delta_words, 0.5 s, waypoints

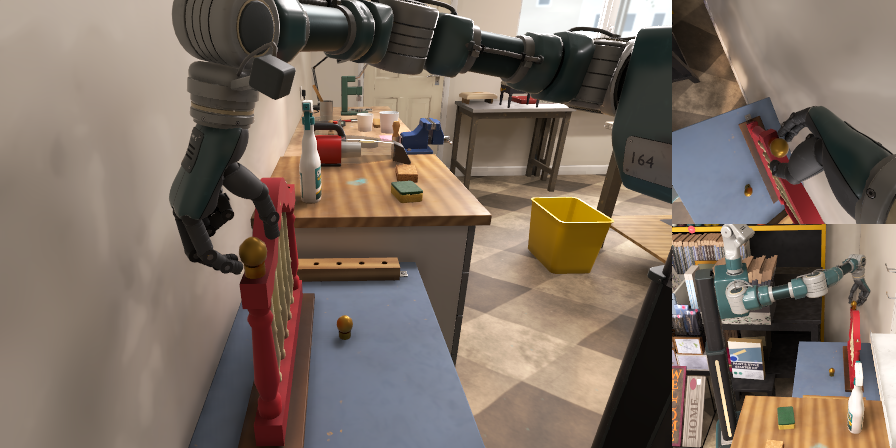R -99 202 397, 36 88 31, -76 47 -45, 39, tips 15 20 124, 24 74 125, 6 74 125, -10 40 66, -21 39 59. Base. Camera 1295, -1 41 91, 100 1 0

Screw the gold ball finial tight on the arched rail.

R right 3 near 2 tipaway 1 ccw 67 tipright 1 open 1t500500500i500501500m500500500r500500500l500500500
